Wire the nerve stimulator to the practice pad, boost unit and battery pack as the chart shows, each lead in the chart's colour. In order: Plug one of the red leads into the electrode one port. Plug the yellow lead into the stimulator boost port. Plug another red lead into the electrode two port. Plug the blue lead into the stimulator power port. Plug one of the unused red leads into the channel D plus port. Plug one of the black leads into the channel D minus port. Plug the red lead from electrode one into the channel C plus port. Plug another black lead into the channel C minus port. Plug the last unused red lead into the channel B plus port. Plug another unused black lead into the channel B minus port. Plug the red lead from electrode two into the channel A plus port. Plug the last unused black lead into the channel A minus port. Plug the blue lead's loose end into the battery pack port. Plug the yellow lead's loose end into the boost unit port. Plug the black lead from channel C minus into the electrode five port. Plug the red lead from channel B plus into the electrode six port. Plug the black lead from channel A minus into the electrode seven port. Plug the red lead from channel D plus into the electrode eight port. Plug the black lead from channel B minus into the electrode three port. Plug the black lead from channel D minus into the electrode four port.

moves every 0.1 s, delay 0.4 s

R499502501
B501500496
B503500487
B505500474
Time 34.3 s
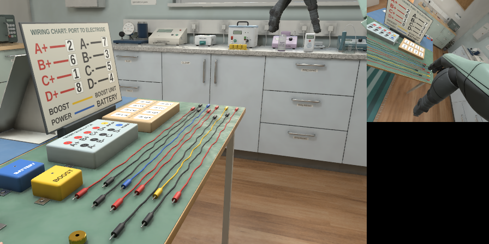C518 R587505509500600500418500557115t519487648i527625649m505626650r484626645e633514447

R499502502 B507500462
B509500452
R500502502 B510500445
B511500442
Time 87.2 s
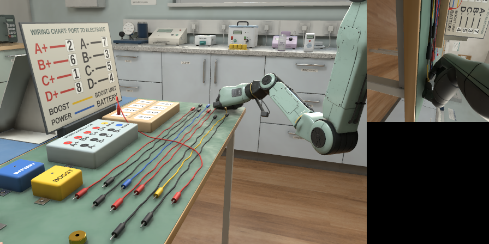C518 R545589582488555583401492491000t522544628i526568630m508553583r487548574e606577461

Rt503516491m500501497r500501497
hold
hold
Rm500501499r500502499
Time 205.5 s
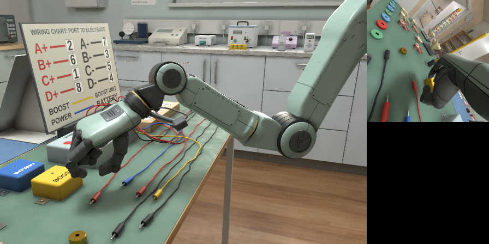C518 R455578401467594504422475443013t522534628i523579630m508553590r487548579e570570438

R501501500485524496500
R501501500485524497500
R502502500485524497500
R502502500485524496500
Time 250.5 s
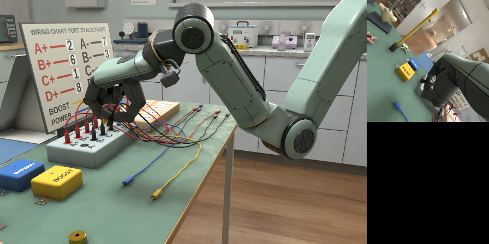C518 R461550416477589539403474502000t523542628i525566631m508554576r487552567e562563425

R473509533526487500500
R474513532526487500500
R478521527522489500500
R484532521514493500500
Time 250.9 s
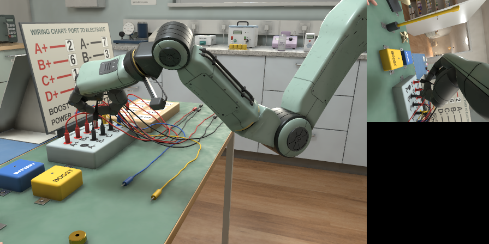C518 R448550432468568566405480475000t523542628i525566631m508554576r487552567e561564429

R490536513507496501500
R496533504
R500522500
R501511499t501509496i501492496
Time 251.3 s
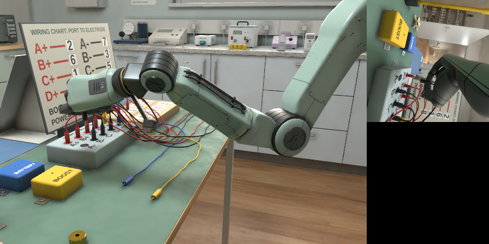C518 R437560445458545579410493456000t523542628i525566631m508554576r487552567e564566435

Rt500506497i500495498
Rt500505497i500496498
hold
hold
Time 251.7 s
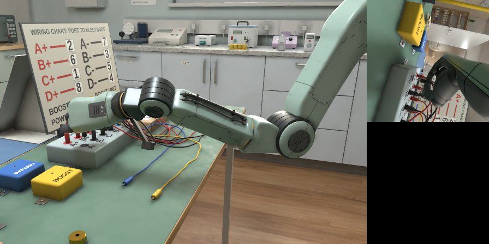C518 R437567446456543579411493455000t523542629i525566631m508554576r487552567e567568436

Rt501505498
hold
hold
R499505498501500501500
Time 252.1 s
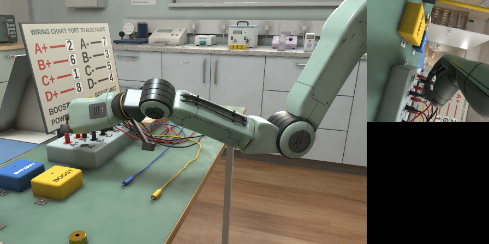C518 R437567446456543579411492455000t523542628i525566631m508554576r487552567e567568436

R499508498
R500507499501500501500
R500506499
R500506500
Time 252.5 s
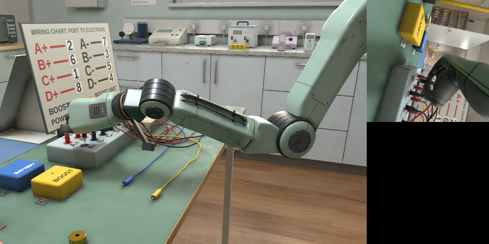C518 R436568445456543579411492455000t524542629i525566631m508554576r487552567e567568436

R500505500
hold
Ri501495498
Rt501507497i501494498
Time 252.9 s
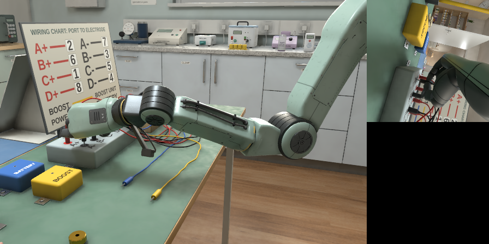C518 R436570445456542579411492455000t523542629i525566631m508554576r487552567e568569436

Rt501508496i501493497
Rt501509496i502492496
Rt501510495i502491495
Rt501511495
